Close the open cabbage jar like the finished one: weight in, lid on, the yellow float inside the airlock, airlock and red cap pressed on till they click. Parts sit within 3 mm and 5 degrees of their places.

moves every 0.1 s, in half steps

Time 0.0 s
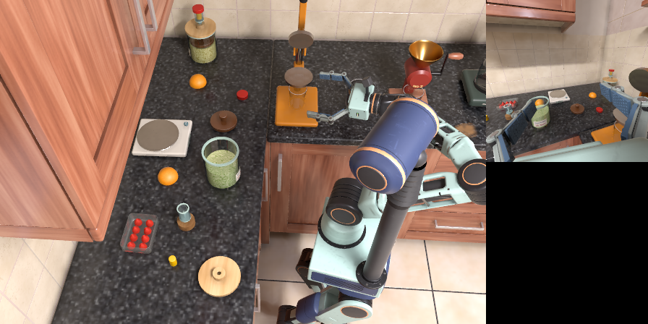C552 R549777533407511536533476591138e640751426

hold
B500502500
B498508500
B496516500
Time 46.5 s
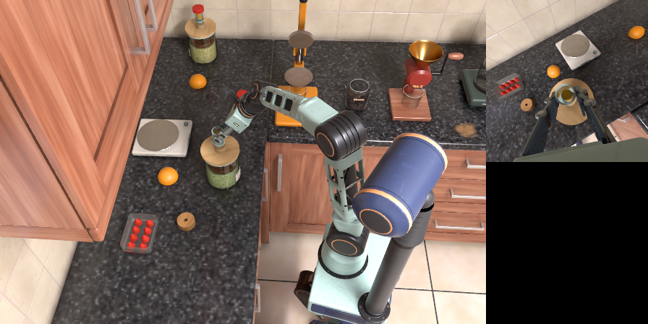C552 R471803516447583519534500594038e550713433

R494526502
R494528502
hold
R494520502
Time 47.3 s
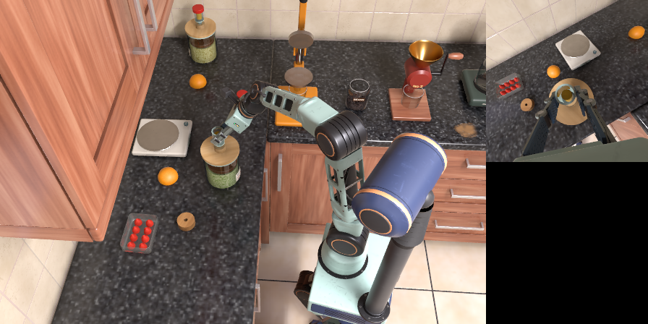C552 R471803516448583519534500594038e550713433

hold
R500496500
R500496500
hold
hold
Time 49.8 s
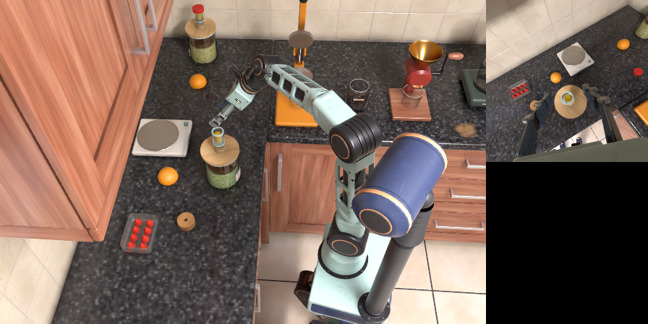C552 R474779519448583521537500593073e557712430

R493536577500516502500
R498554586500518504500
R502562590502518502500
R504560590502518502500
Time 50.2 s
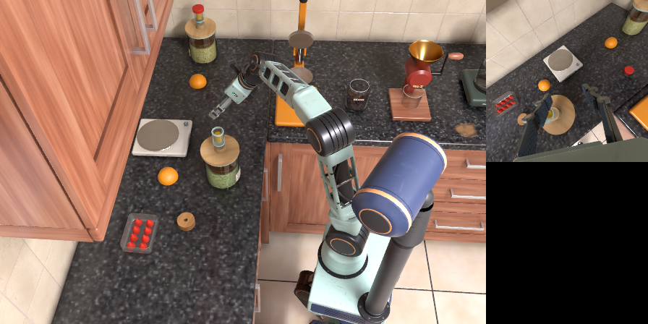C552 R473789536450583527548500588073e543715438

R506562590502520502500
R510562592502520502500
R512560591504520502500
R516560591504520504500
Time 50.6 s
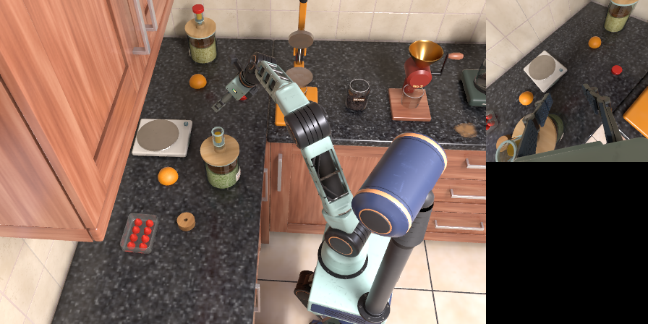C552 R475802556454582534560500580073e532722450

R518558589504518504500
R522558589502518502500
R524558591502518502500
R526558590504520502500
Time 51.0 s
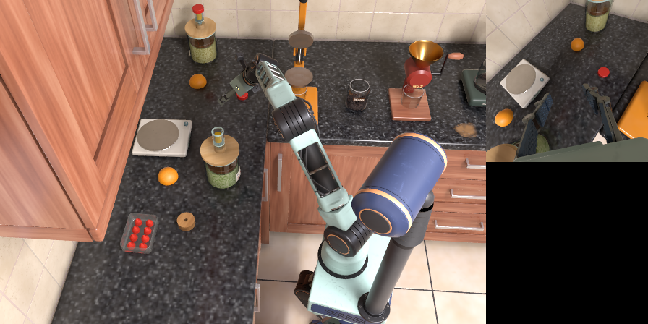C552 R480814575458581541570501571073e526732464

R528556586504518502500
R532556586504518502500
R534556588502518502500
R536556586502518502500
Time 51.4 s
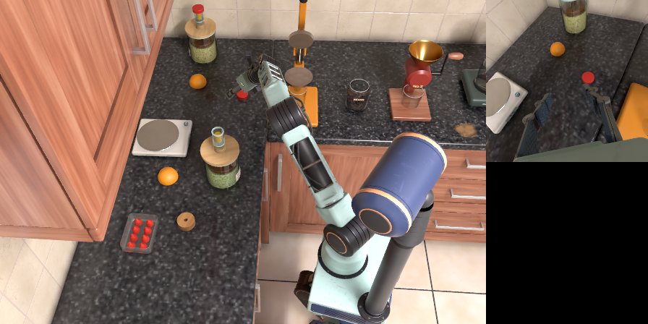C552 R486826594463580547579501562073e523745477

R536558582504518502500
R533556574504516502500
R522548555
R508540534502506500500
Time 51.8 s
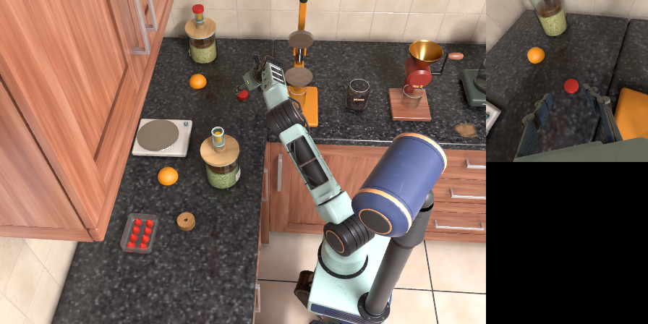C552 R493838609467579551584500554073e523759489

R501524514
R498512504
hold
R500502500
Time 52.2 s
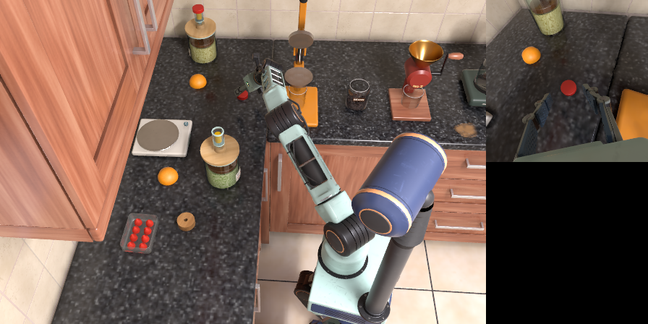C552 R493842611468579552585500552073e523762490

hold
hold
hold
R495516510
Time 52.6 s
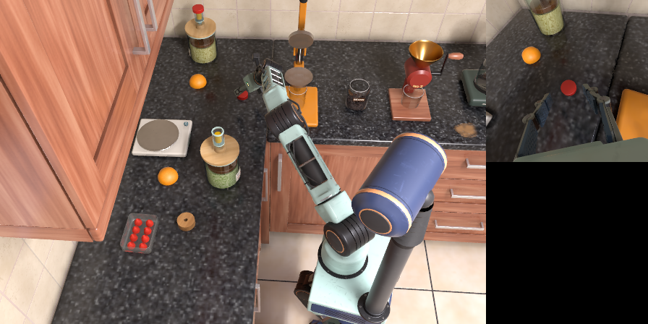C552 R493842611468579552585500552073e523761490

R489532521
R486546529
R486548533
R488540527
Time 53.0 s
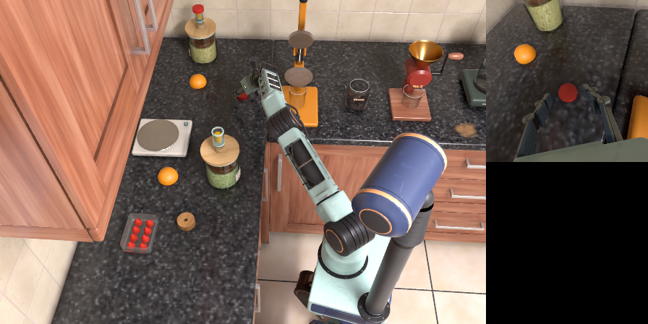C552 R490852617468579552585500552073e523773496

R489528519
R493514511502500502500
R496508506
hold
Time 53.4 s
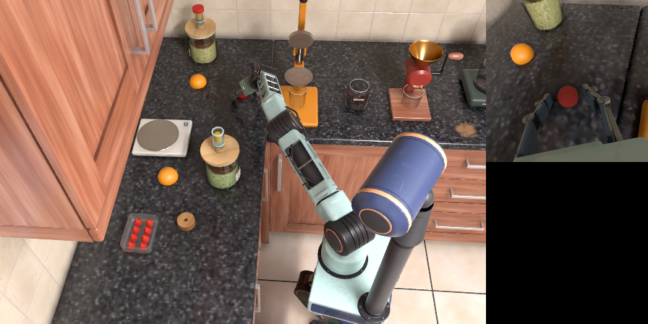C552 R488855619468579552585500552073e524779498

R500502500
R500502500
hold
R500500500500500500460
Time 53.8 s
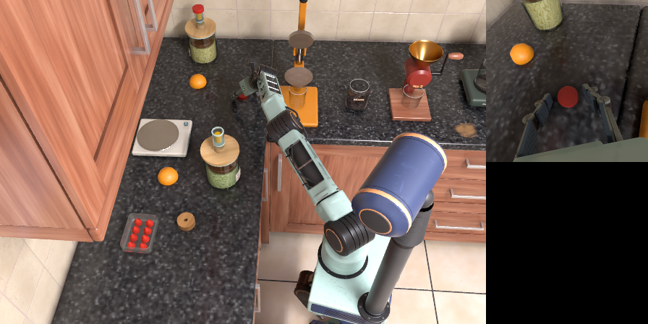C552 R488855619468579552585500552073e524779498

R500500500500500500460
R500500500500500500460
R500500500500500500460
R500500500500500500460
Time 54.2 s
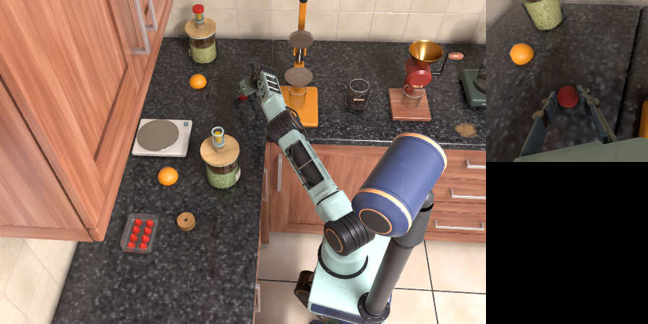C552 R488855619468579553585500552047e524779498

R500500500500500500490
R500500500500500500490
R500500500500500500490
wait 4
R500480498
R497456492500498500500
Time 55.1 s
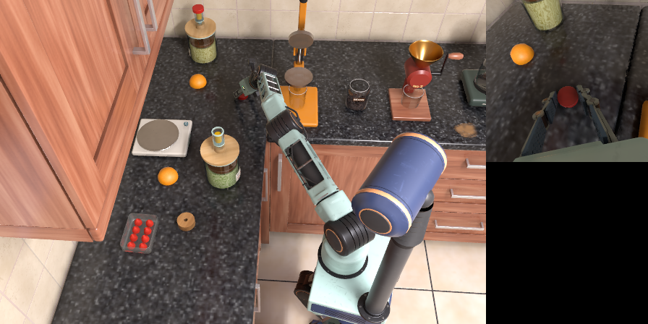C552 R488854619468579553585500552046e523778498

R486438471500494500500
R472434450500490500500
R465436432500488498500
R465440422498486498500
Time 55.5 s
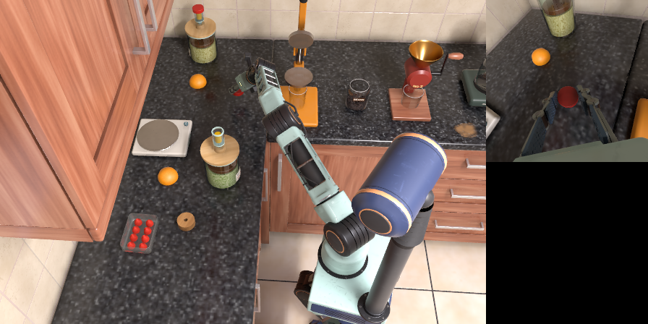C552 R483840610464578551582500558046e520763490

R464442416498484500500
R466442416498482500500
R468442416498482498500
R470442416498484498500e512434443
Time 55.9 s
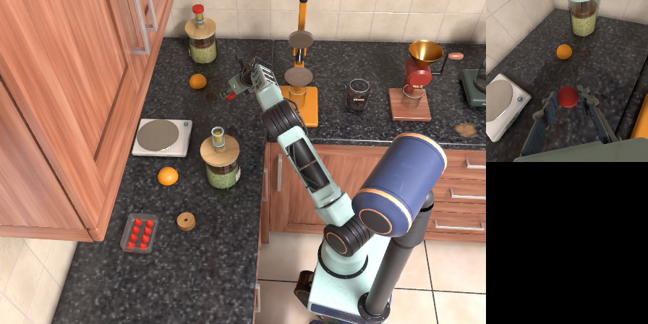C552 R476827592458578546574500567046e519746477

R472440412498482500500e518436441
R476438411498482500500e520442440
R478440413498482500500e522446440
R480440413498482498500e524448440
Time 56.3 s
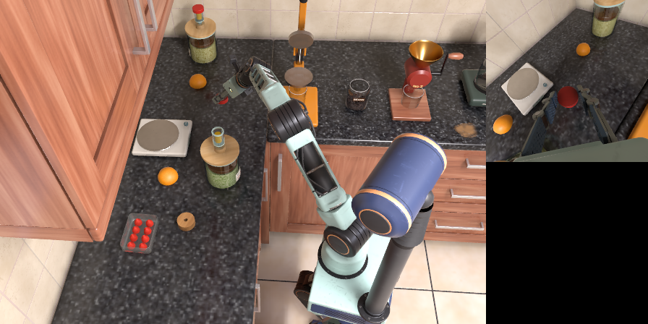C552 R471814573453578541565500576046e524733463

R484440415498482498500
R484438413498482500500
R488436413498482500500
R490436412498482498500
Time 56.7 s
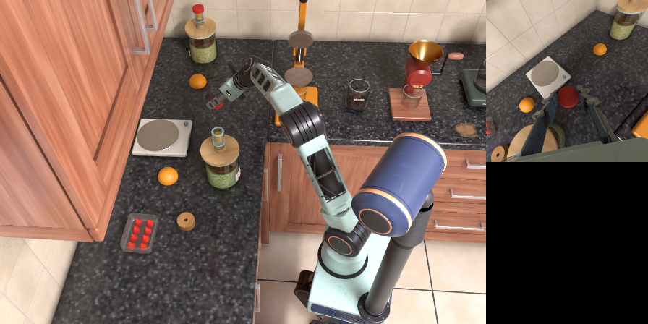C552 R467801554448578534555500584046e531723450

R494436414498482498500
R496436414498482500500
R500436414500482500500
R502440414500482500500
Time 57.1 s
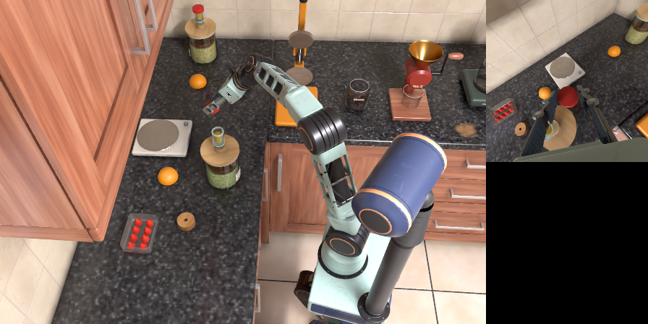C552 R467787536444578527544500590046e542716438

R507462421498484500500
R510490435498488500500
R509516453498492500500
R510528473498496498500
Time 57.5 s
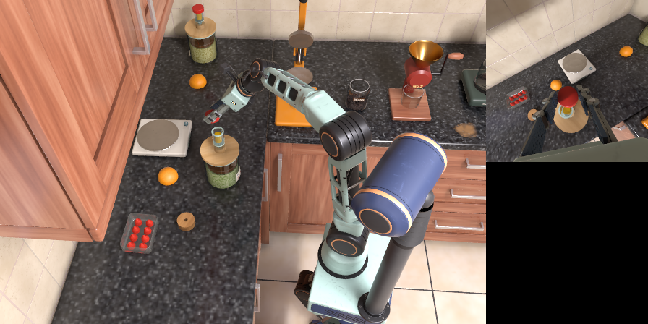C552 R469784521442578522535500594046e553712432

R507524487
R504512496
R502504498
hold
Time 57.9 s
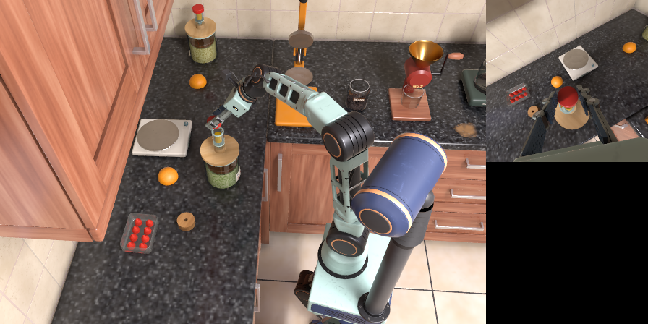C552 R470787519442579521535501594046e554712431

hold
R500500500
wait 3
R507504487
R514512477
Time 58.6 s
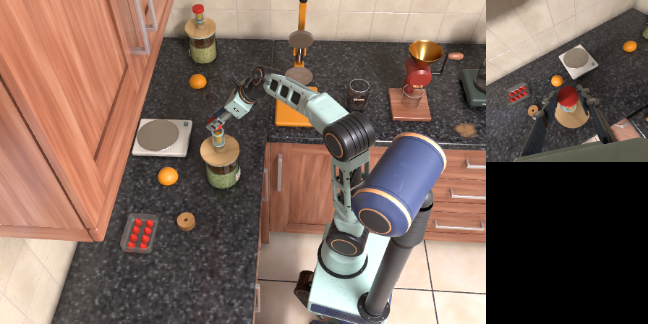C552 R470788518442579521535500594046e555712431

R513518481
R507524491
R502526498
R500522498500500500500
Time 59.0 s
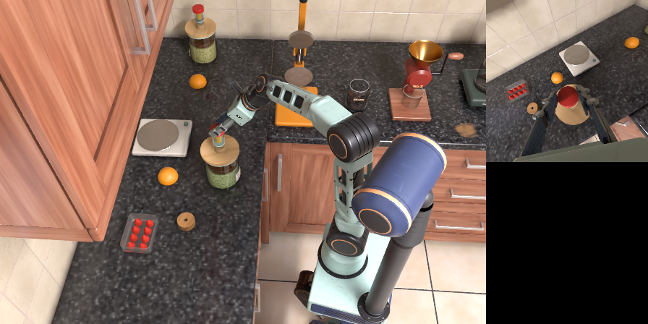C552 R472793516442579521535501594046e557712430

R500518500
R498518500
R498518502
R496522500
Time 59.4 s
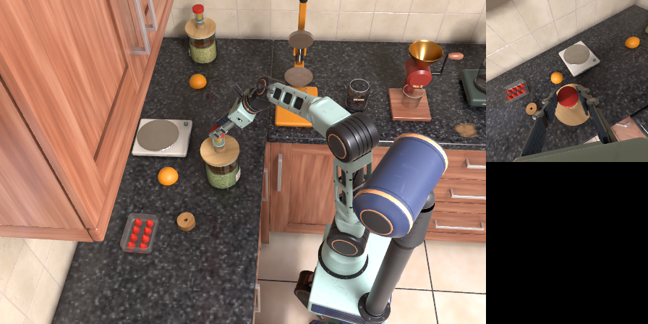C552 R472795516441578521535500594046e556712430

R496522502500500498500
hold
R496516502
R498510500
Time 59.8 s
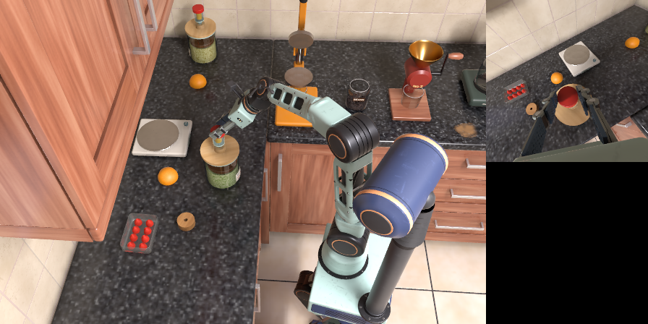C552 R472795516441578521535500594046e556712430

R498504500
R500498500
R500496500
hold
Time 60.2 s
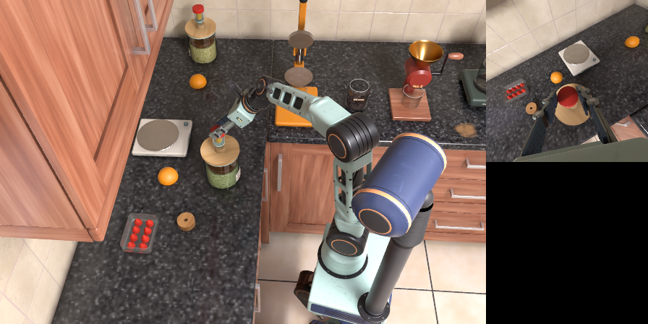C552 R472795516442579521535500594046e557712430

R500496500
R500496500
hold
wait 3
R502500500
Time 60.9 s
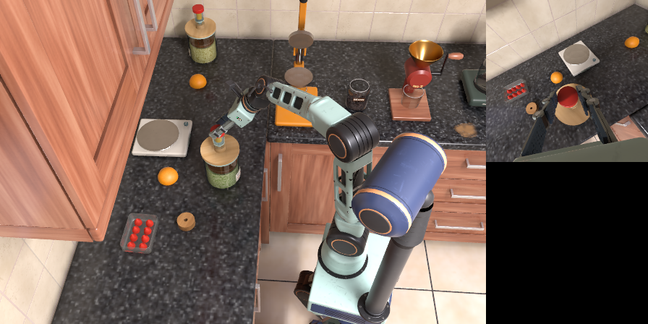C552 R472794516442579521535500594046e557712430

R502502500
R502502500
hold
R500500498500500500526
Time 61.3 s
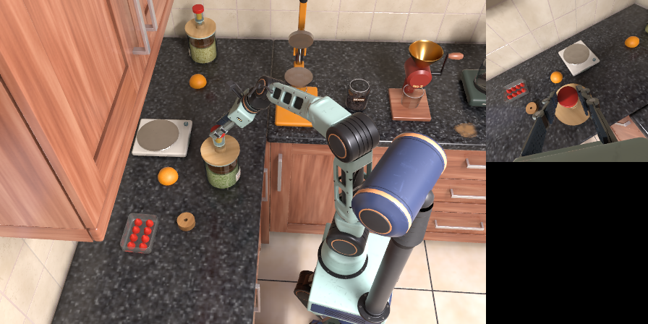C552 R472795516442579521535500594046e557712430

hold
hold
hold
hold
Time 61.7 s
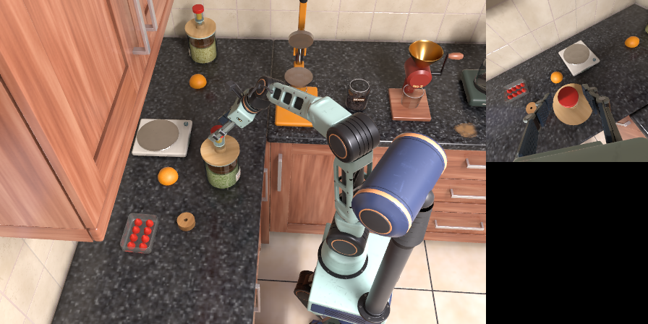C552 R472795516442579521535500594072e557712430

hold
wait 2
R500478502
R504456504
R517444515
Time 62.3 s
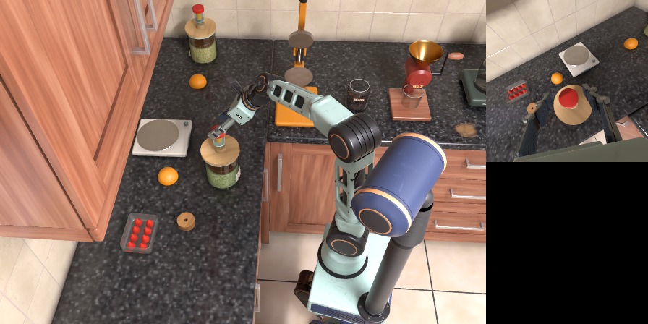C552 R472790516442579521535500594072e558712429

R532444530
R551456549
R566472558
R557484548
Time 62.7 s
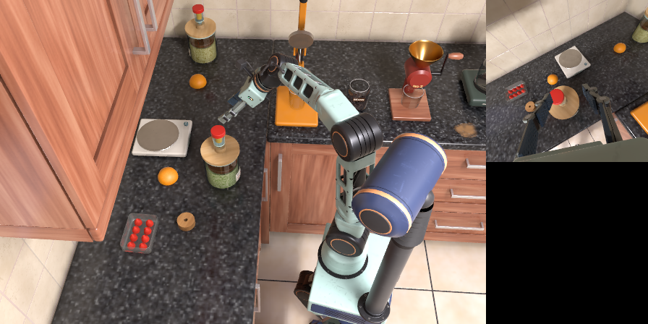C552 R483781525442579521535500594072e558712431

R540490533
R521496515
hold
R500500500
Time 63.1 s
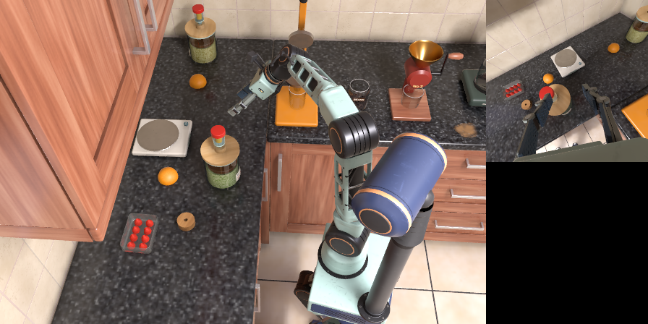C552 R489779529442579521535500594072e557712432

hold
hold
hold
hold
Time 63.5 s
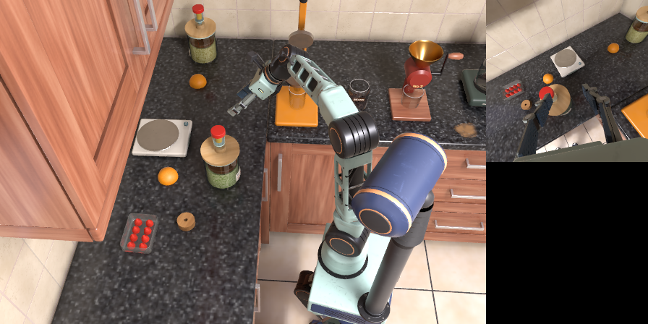C552 R488779529442579521535500594072e557712432

hold
hold
hold
hold
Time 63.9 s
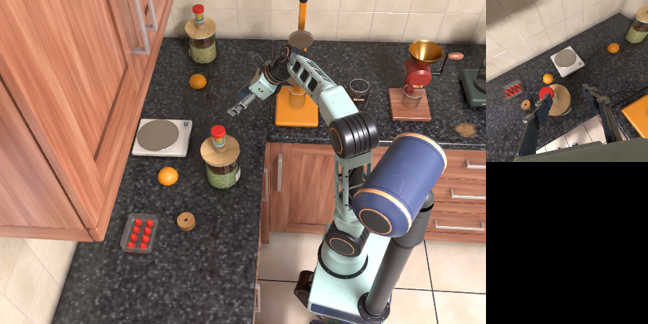C552 R488779529442579521535500594072e557712432

done
